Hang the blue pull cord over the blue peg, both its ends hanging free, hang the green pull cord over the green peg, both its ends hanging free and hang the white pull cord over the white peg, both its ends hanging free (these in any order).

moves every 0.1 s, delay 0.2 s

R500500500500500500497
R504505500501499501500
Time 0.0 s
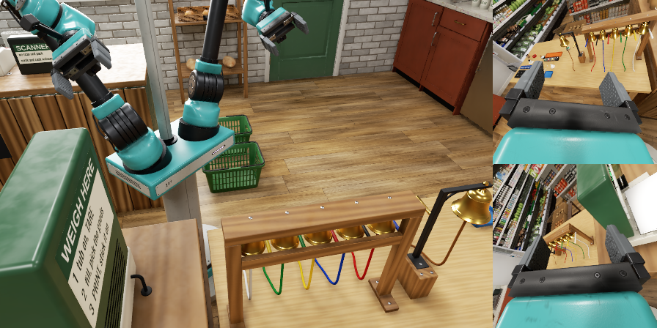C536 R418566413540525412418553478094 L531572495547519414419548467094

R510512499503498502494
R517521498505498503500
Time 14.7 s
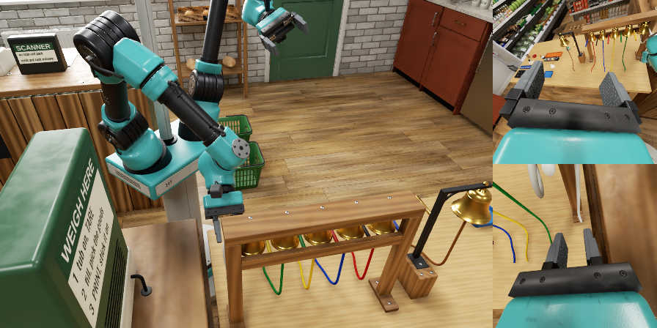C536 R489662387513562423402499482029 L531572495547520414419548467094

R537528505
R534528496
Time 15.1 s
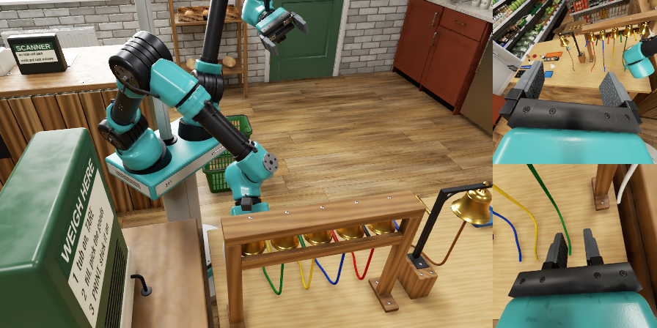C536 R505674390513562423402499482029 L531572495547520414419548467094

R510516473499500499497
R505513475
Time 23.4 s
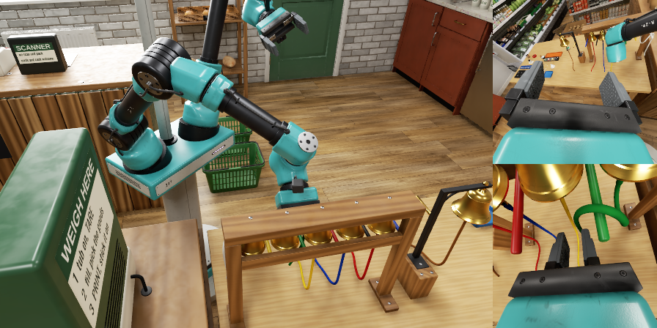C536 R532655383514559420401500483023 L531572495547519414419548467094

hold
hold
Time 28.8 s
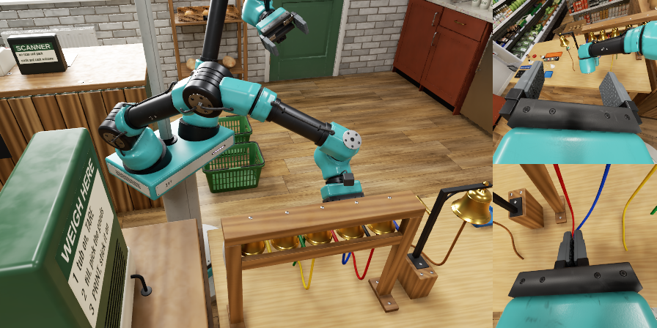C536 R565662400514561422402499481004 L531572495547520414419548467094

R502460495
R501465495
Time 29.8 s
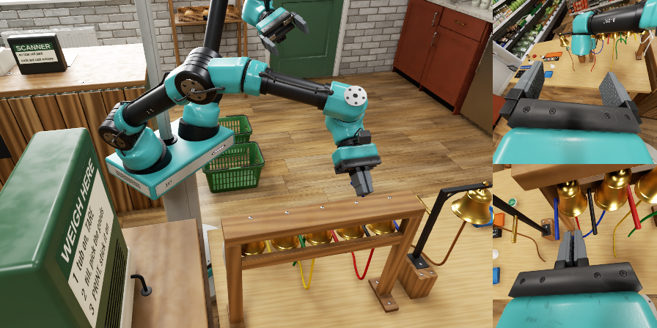C536 R568633397516558420402500480004 L531572495547519414419548467094

hold
hold
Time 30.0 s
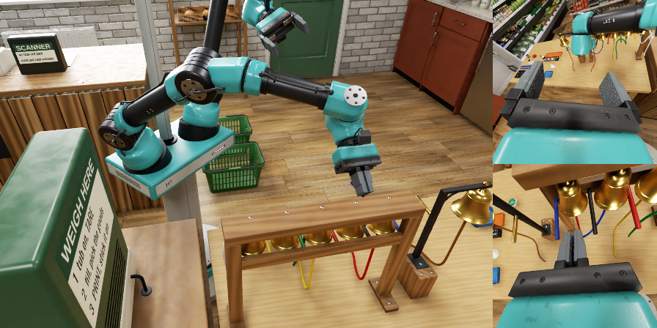C536 R568633397516558420402500480004 L531572495547519414419548467094

hold
hold
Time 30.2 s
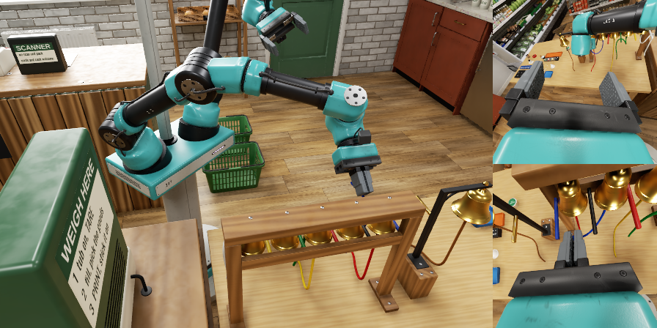C536 R568633397516558420402500480004 L531572495547519414419548467094

R504497491
R509494483499500500500
R516493481
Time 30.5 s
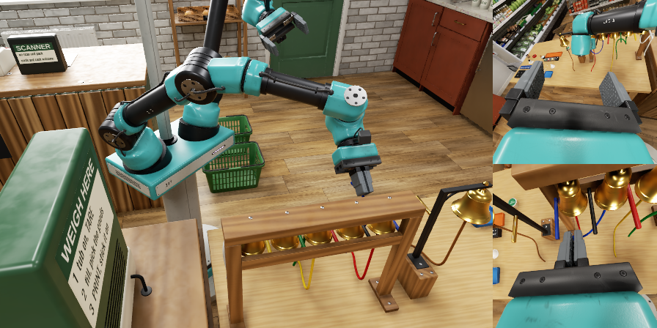C536 R568633397516558420402500480004 L531572495547519414419548467094

R523493484498500500500
R528496493498499499500
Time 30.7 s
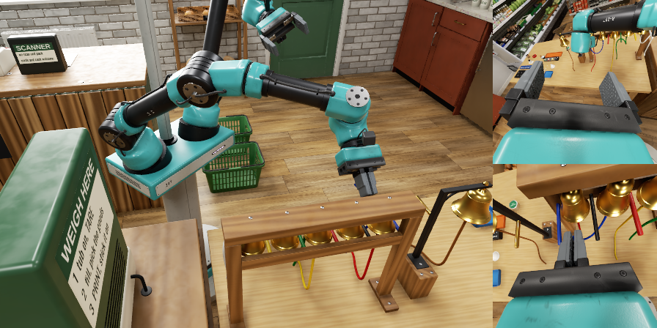C536 R570632393515558420402499481004 L531572495547520414419548467094

R530501502498499499500
R526510507
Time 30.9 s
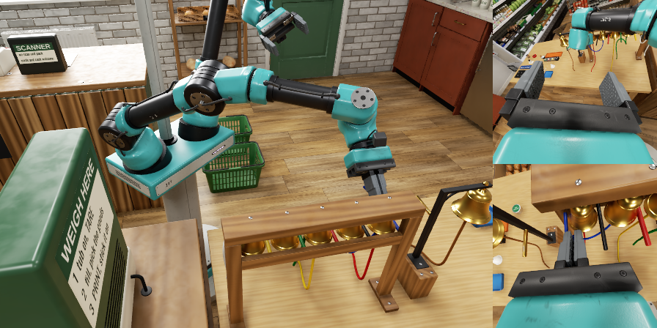C536 R574630389515558420402499481003 L531572495547520414419548467094

R519520508499500499500
R510526506
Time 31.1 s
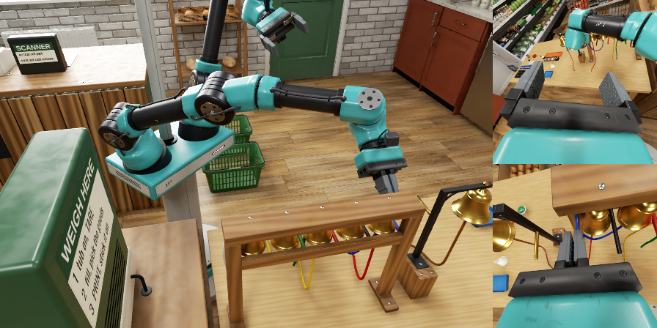C536 R581630389516557419402500480003 L531572495547519414419548467094

R504531505501500500500
R500533502
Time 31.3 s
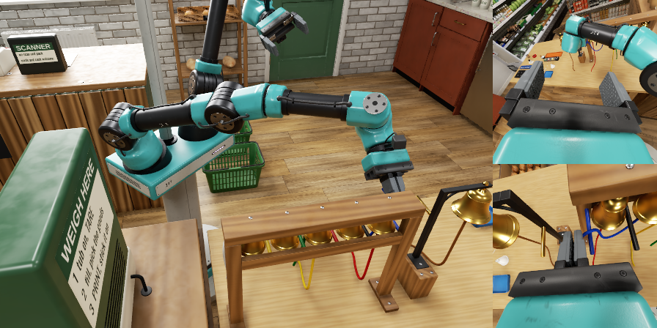C536 R585635391517556419402500480003 L531572495547520414419548467094

R498532500501501501500
R498527500501501501500
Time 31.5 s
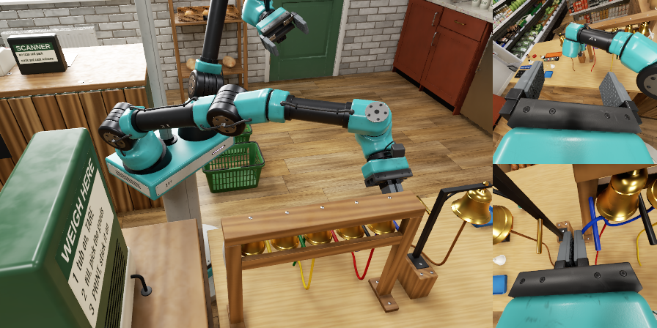C536 R586641392517556419402500480003 L531572495547520414419548467094

R499519500501501500520
R499509500
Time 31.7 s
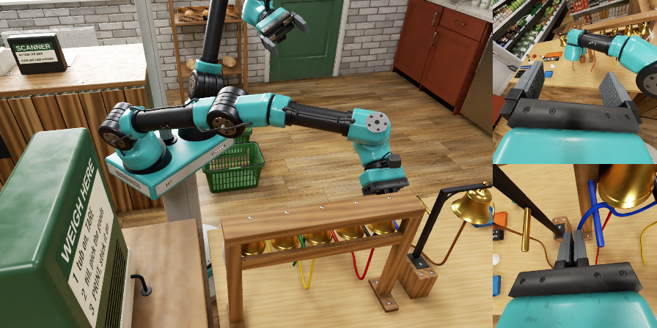C536 R586649392516557419402500481003 L531572495547519414419548467094

R500503500
hold
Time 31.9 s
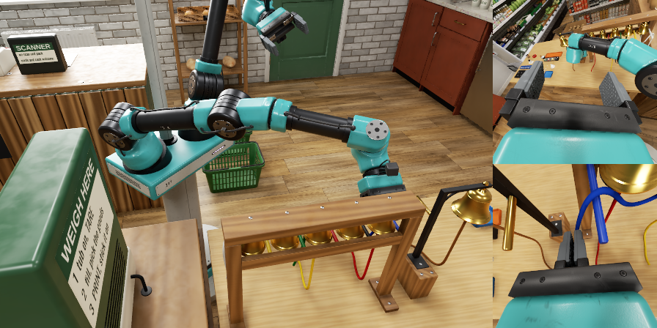C536 R585653392515557420402500481007 L531572495547519414419548467094

hold
hold
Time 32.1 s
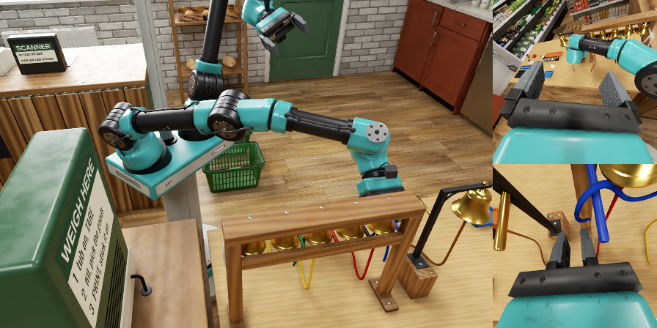C536 R585654392515558420402500482023 L531572495547519414419548467094

hold
hold
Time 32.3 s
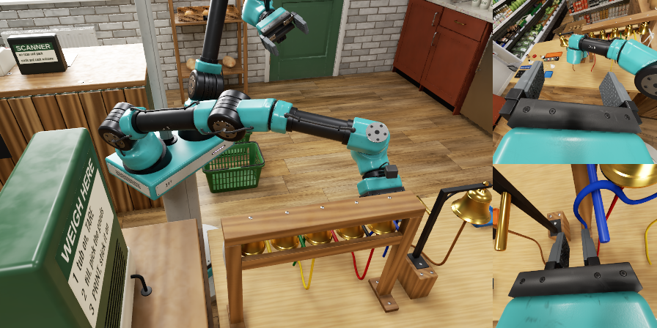C536 R585654392515558420402500482023 L531572495547519414419548467094

hold
hold
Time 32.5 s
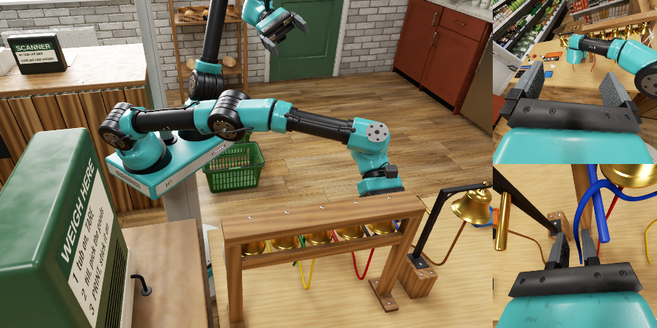C536 R585654392515558420402500482023 L531572495547519414419548467094

hold
hold
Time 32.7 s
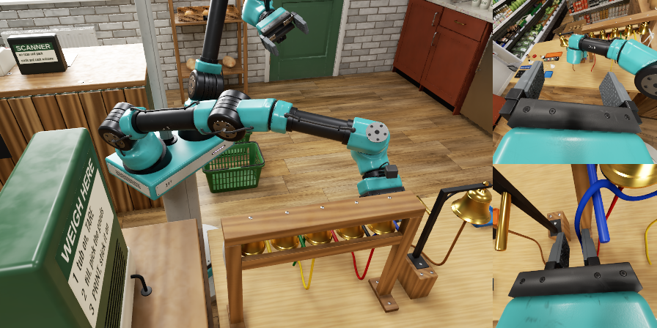C536 R585654392515558420402500482023 L531572495547519414419548467094

hold
hold
